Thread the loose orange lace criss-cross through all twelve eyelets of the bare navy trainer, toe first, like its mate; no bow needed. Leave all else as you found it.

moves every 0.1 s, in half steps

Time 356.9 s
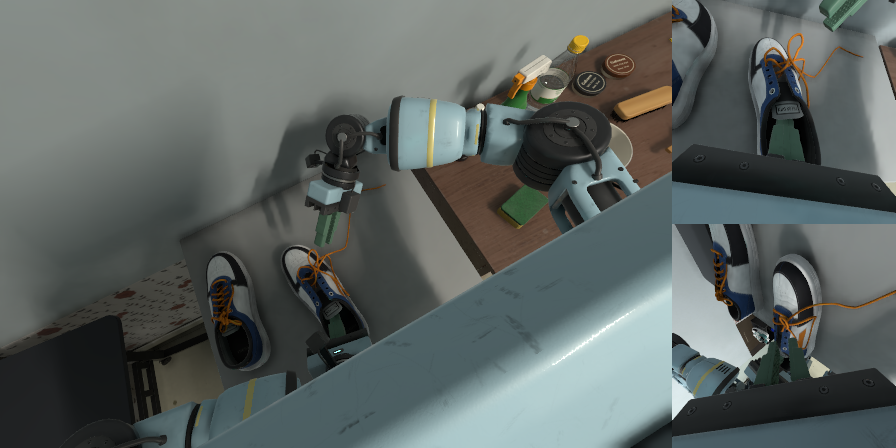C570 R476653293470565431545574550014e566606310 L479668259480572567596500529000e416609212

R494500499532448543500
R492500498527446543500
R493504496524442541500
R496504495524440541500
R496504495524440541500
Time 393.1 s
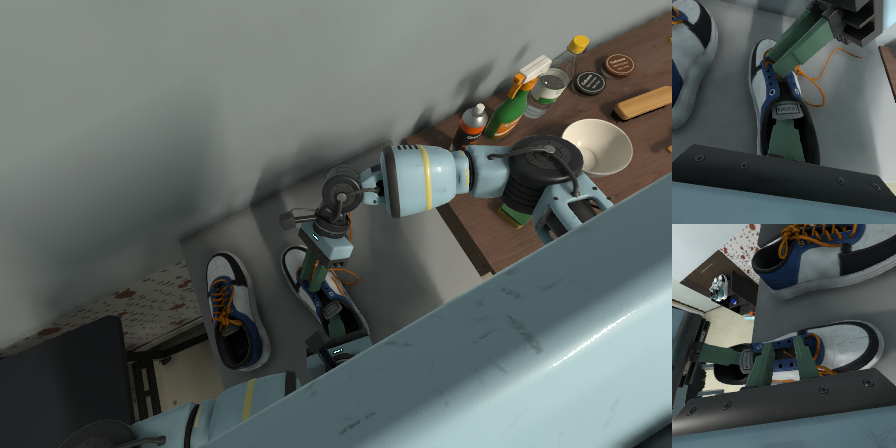C570 R467663274461565435441537572028e566621307 L479668259480572567596500529000e416609212

R499496506
R499498506
hold
hold
R500500500
hold
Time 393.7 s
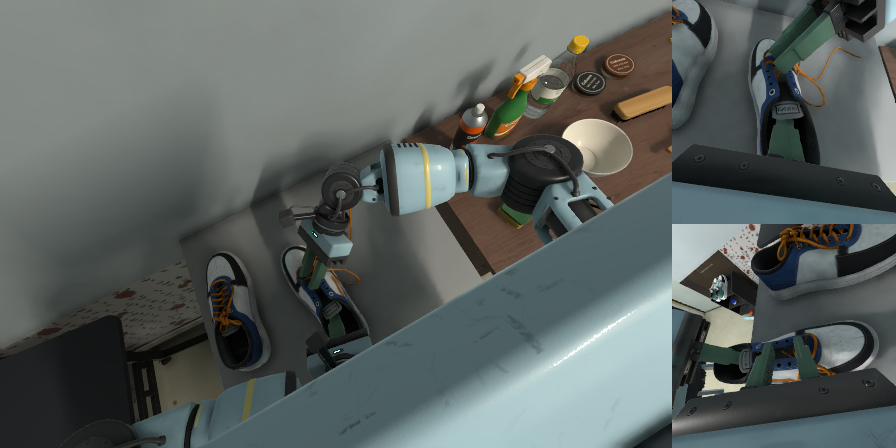C570 R467662275461565435441537572028e566620307 L479668259480572567596500529000e416609212

R500500500500500500485
R504500497
R507500495
R510502494
R508502493500502500500
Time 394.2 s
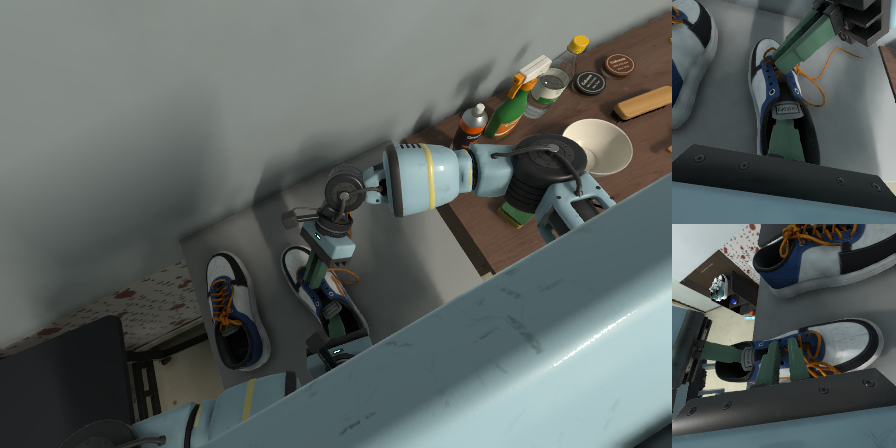C570 R468662274461565435442537572013e567620308 L479668259480572567596500529000e416609212

R505502494
R504504497
R504504497
R502506496
R501506498
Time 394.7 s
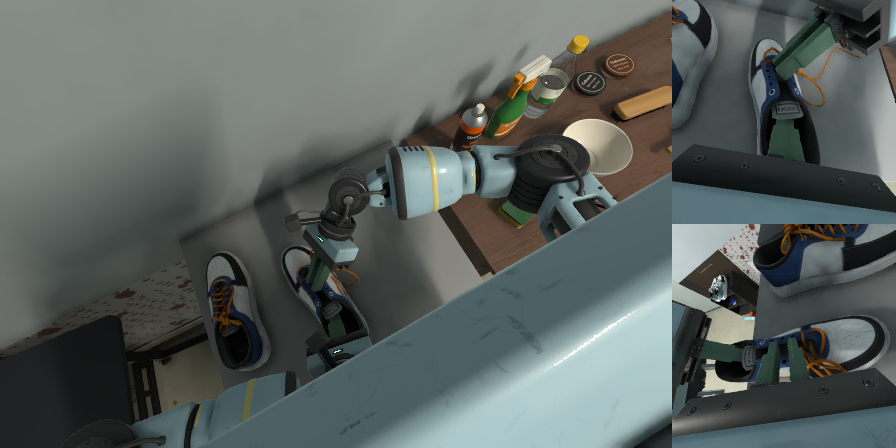C570 R469663273460565435442537573013e568621308 L479668259480572567596500529000e416609212

R501508498
hold
hold
R500502500
R501502503
R500502504
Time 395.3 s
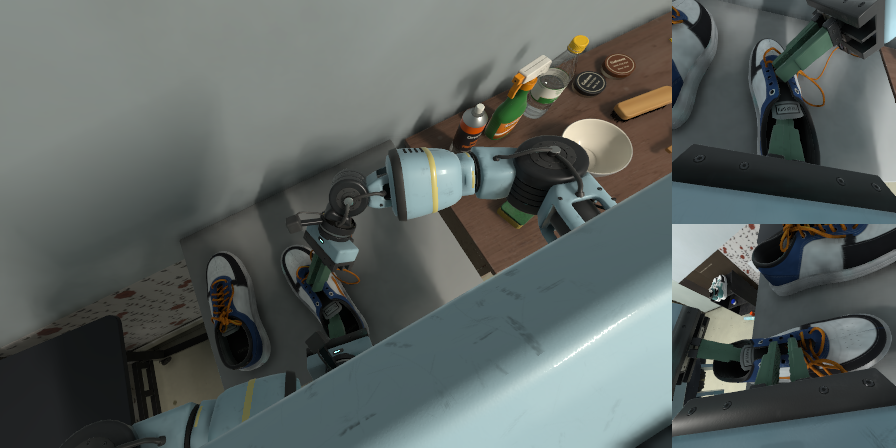C570 R469664273460565435442537573013e568622308 L479668259480572567596500529000e416609212

R500500500
R503500499
hold
hold
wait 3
R501502503
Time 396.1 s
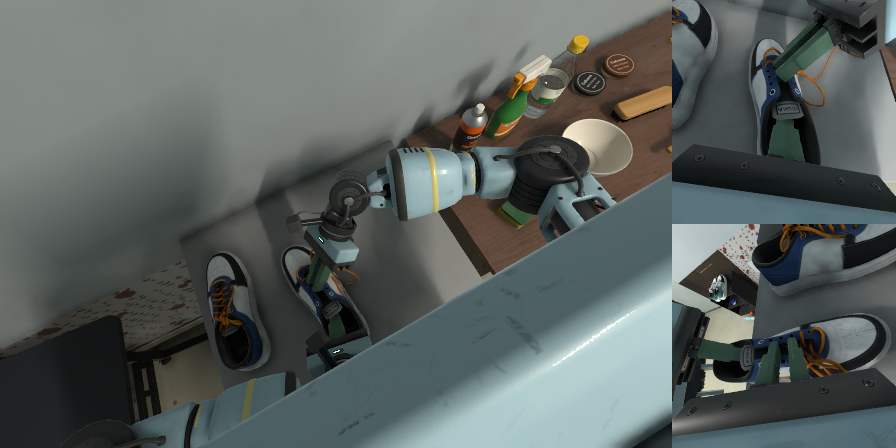C570 R469664273460565435442537573013e569622308 L479668259480572567596500529000e416609212

R498502504499500497500
R497502505
R497504505
R497504505
R501500498
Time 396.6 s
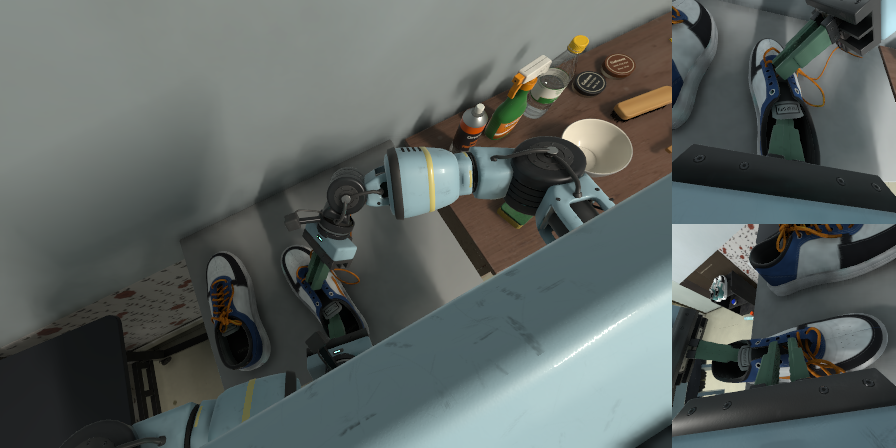C570 R469665274461565435443538572013e567622307 L479668259480572567596500529000e416609212

hold
hold
hold
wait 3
R497498501499500502500
R494498504
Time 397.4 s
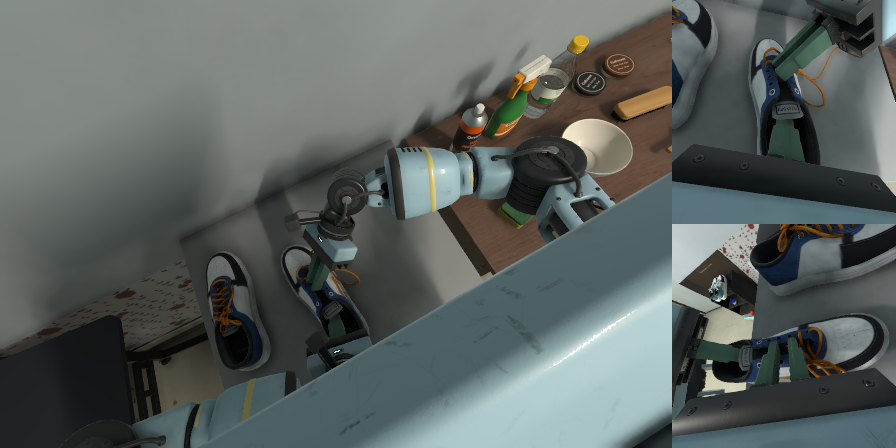C570 R469664274460565435442538572013e568622307 L479668259480572567596500529000e416609212

R495500506
R495502504
hold
hold
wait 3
R498502499502498501500
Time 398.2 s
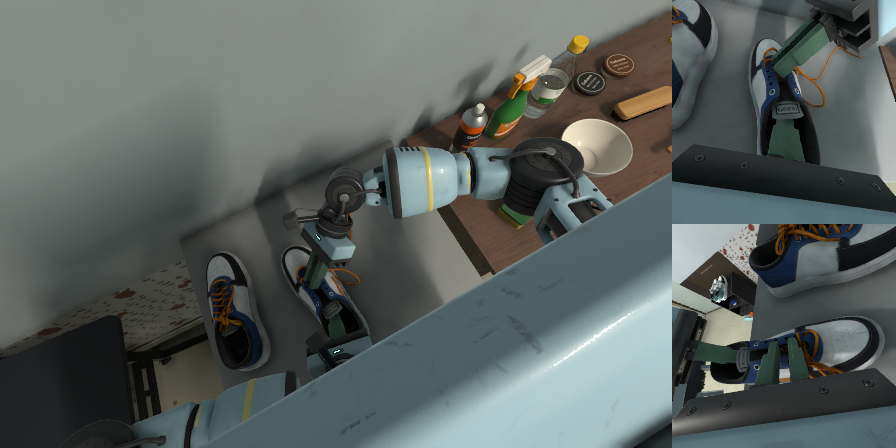C570 R468664275460564435442538572013e567622307 L479668259480572567596500529000e416609212

R497504496502496501500
R497504496
R499504497
R499506497
R501506498
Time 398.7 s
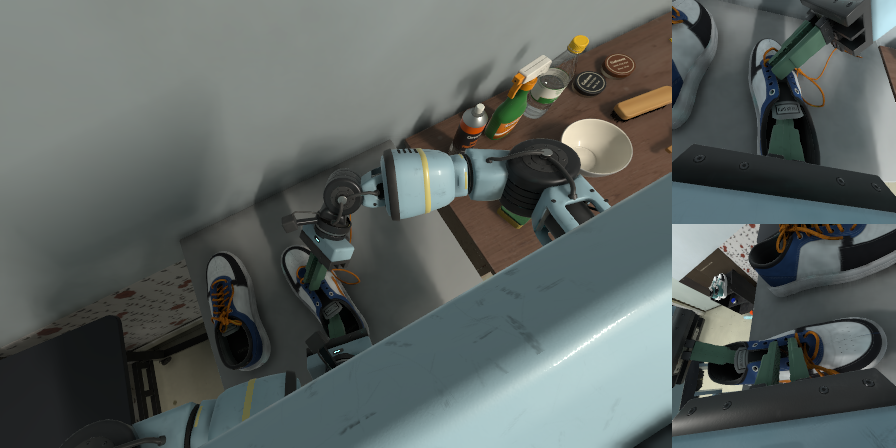C570 R467666274461565434441537572013e566623307 L479668259480572567596500529000e416609212

R501504498
hold
hold
hold
hold
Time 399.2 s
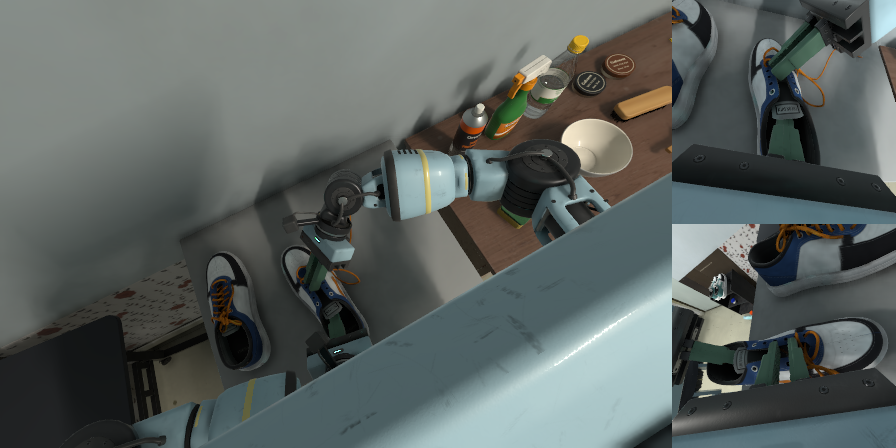C570 R468666274461565434441537572013e566623307 L479668259480572567596500529000e416609212

R501502498
R502502496498500499496
hold
R502502496
hold
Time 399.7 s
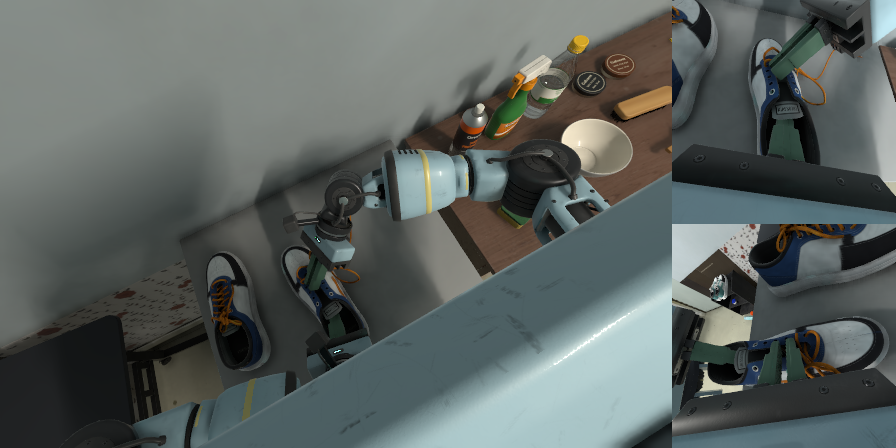C570 R468666274461564434441537572008e566623307 L479668259480572567596500529000e416609212

hold
hold
R502502496500500500495
hold
R502504496
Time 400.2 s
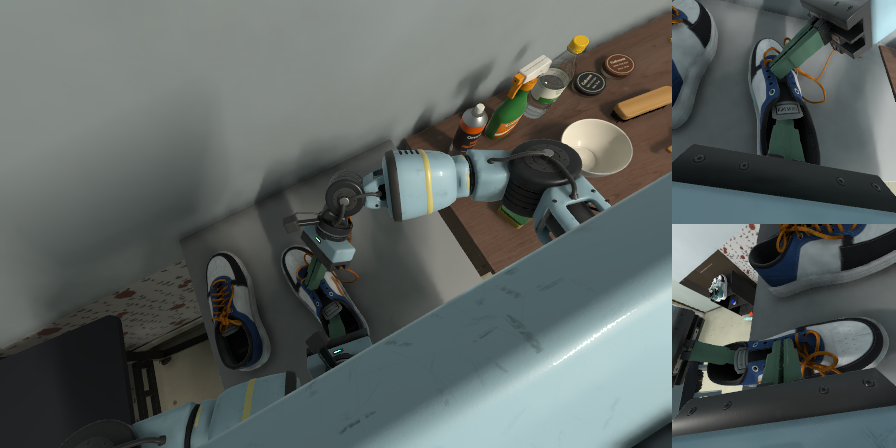C570 R468666274460564434441537572003e567623307 L479668259480572567596500529000e416609212

hold
hold
hold
hold
hold
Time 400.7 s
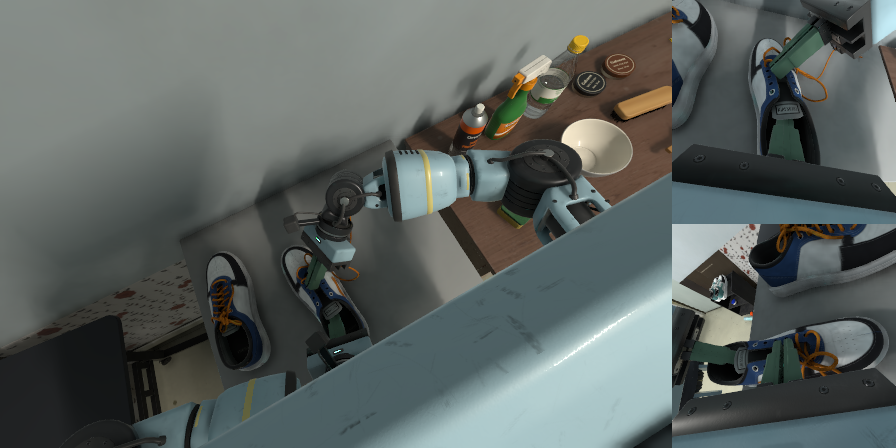C570 R468666274460564434441537572003e567623307 L479668259480572567596500529000e416609212

hold
R501500498504494493500 L501510498
R500498500507490490500 L503518495
R501494503501496498500 L503514495
R501494503493504510500
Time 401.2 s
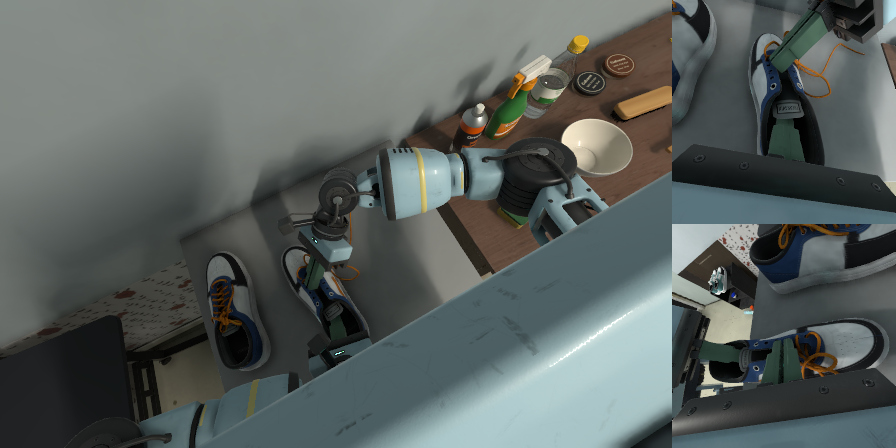C570 R468665273465567434440538570003e564621307 L479670258480571567596500529000e417611212

R504494505484510519500
R502492505478512525500 L503500499
R498490504477514527500 L507494490
R494490499481514524500 L514488482
R491490495488508514500 L510490485
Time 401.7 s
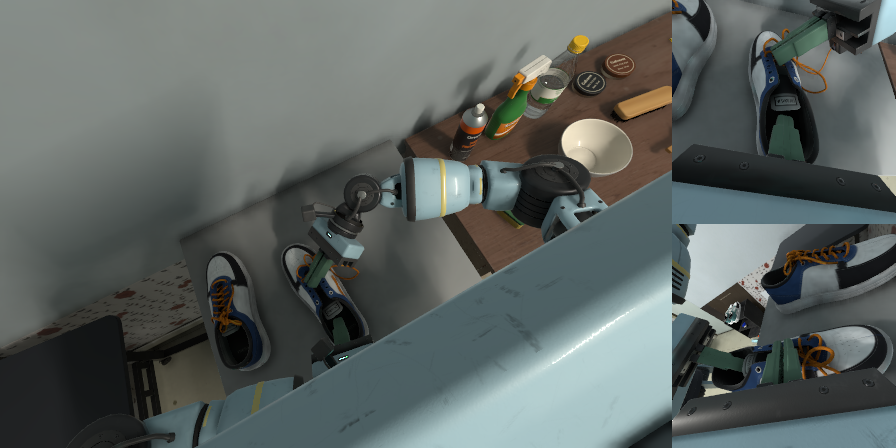C570 R467663274445544429440537571003e574631305 L481668256480572567596500529000e417611212

R491494495496502503500
R490492497505498496500
R492492498506496492500
R496494500
hold
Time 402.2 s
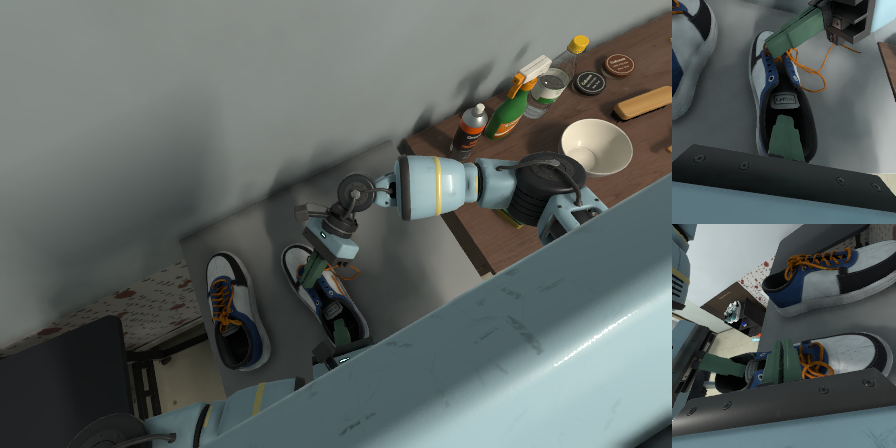C570 R466661274447547430440538570003e571630305 L481668256480572567596500529000e418611213

hold
hold
R496494498508498515500 L499480502
R493488496514498530500 L497458505500500500516e495468502
R495484497515498537500 L489436521500502500500e488446494
R496486498513500536500 L483430534497506501500e479438485
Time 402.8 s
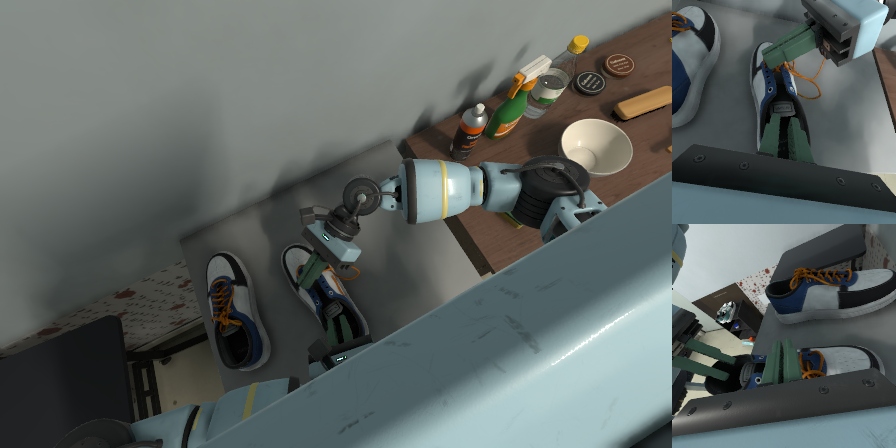C570 R465660273441544432435524572003e575632304 L481663257480572567596500529013e416605212

R496488500513500536500 L484442528493518501500
R497492496513496536500 L490464511488528501500
R503490495510490537500 L492474498487534503500
R507492490507486535500 L493480492486536502500
R510492489505482534500 L493482487486536502500e470460453
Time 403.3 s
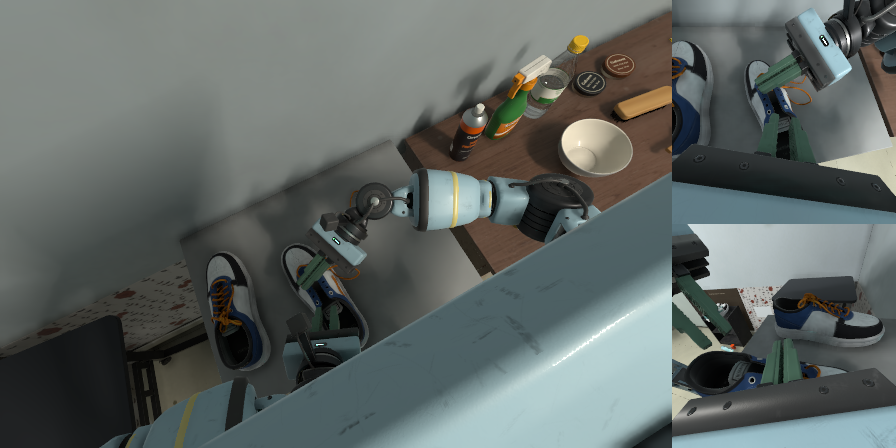C570 R465657272432529433428493569003e579641300 L477651261493577563600503508016e408593202

R513492489506480532500 L491484482486536502500
R514492487504478531500 L493486474486536502500
R514490487501474530500 L492488471486534502500
R514492487499472529500 L492492476486534502500
R515492488500472527500 L493494483486536502500e488476467
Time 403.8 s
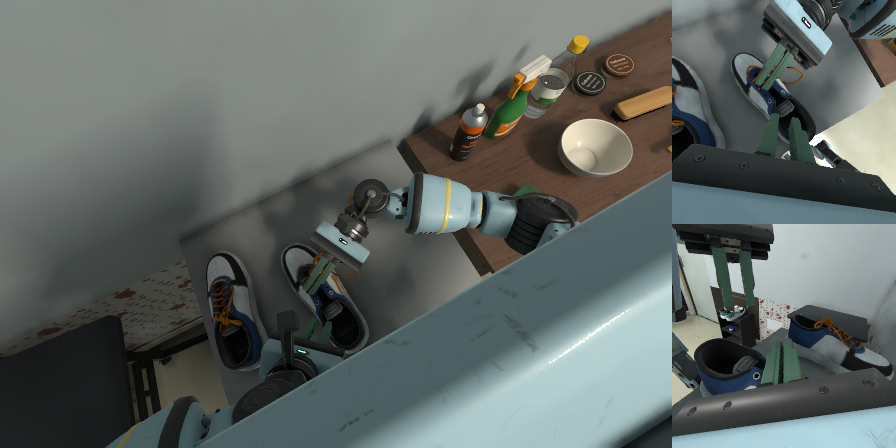C570 R469654269443510419421467552003e575648295 L475647254512586550596503472016e402586191

R516492486501472528500 L493496487485536503500
R517492484501472528500 L493498487486536502500
R522492480501474528500 L492500489491536500500
R523490478501478528500 L494498495497534496500
R514494485502486517500 L497500496499522497500
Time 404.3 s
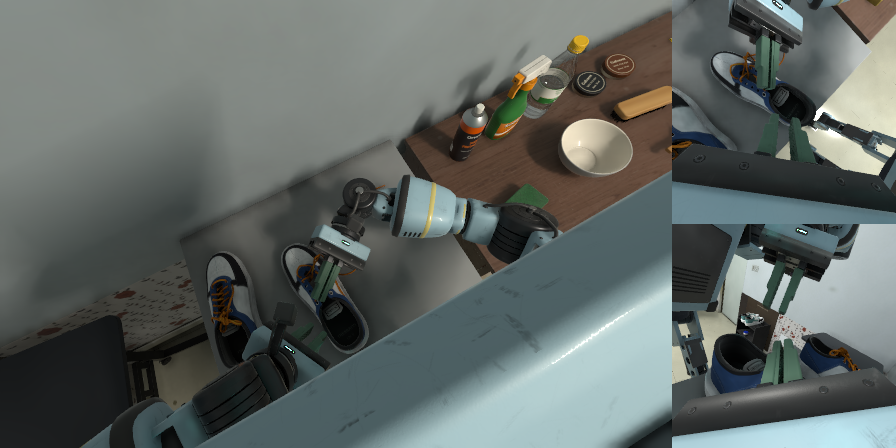C570 R474652264462499408423445532003e569651292 L473646251525590535582499442016e400584185

hold
R500498500 L500500500
R500500500500500500500
hold
hold
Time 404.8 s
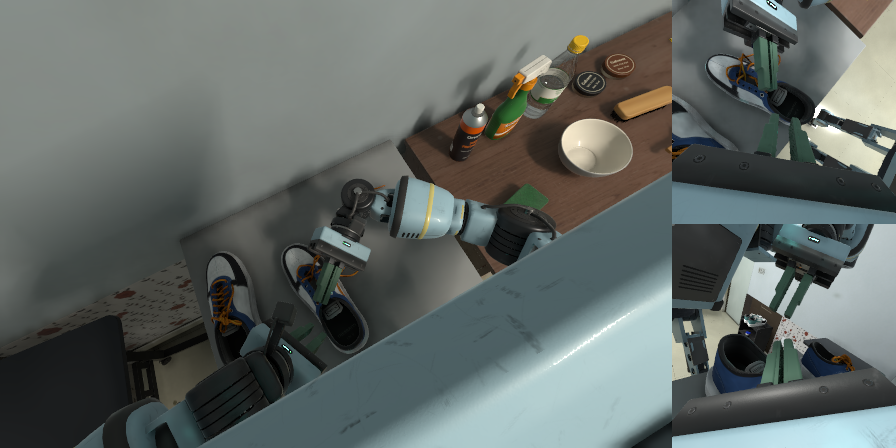C570 R475651264464499407423443530003e568651292 L473646251527590534580499439016e400584184

hold
hold
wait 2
R502498496501498503500 L500500500500502500500
R518492478503492513500e507500499 L497500496504514497500
R536484456505484525500e515506497 L494498495505530494500
